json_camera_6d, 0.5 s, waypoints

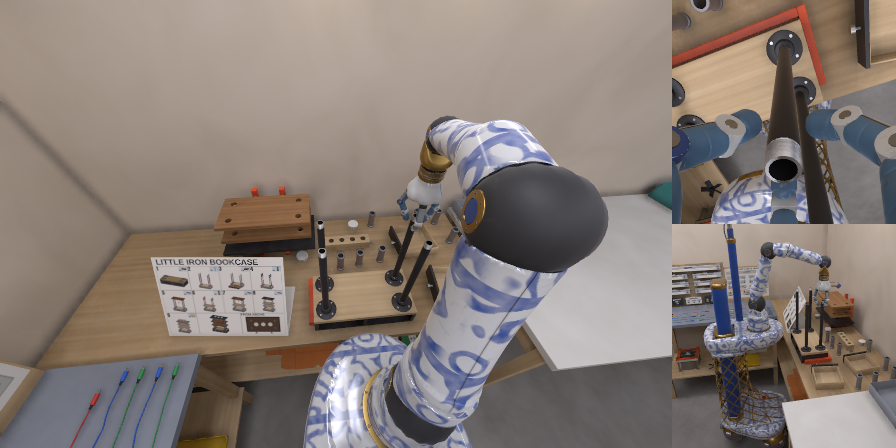R 226 -9 646, 0 70 72, 72 50 -49, 33, tips 0 -25 146, 21 12 146, -21 12 146. Base. Head -6 46. Camera 1609, 0 -70 -72
{"arm": {"position": [0.226, -0.009, 0.646], "rotation": [0.698, -0.511, 0.502, 0.716, 0.501, -0.485], "gripper": 0.033, "thumb": [0.000, -0.025, 0.146], "index": [0.021, 0.012, 0.146], "middle": [-0.021, 0.012, 0.146]}, "base": [0.000, 0.000, 0.000], "head": [-0.100, 0.798]}

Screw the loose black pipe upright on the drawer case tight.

{"arm": {"position": [0.226, -0.010, 0.645], "rotation": [-0.258, -0.690, 0.677, 0.966, -0.184, 0.181], "gripper": 0.035, "thumb": [0.000, -0.025, 0.146], "index": [0.022, 0.012, 0.146], "middle": [-0.022, 0.013, 0.146]}, "base": [0.000, 0.000, 0.000], "head": [-0.101, 0.797]}
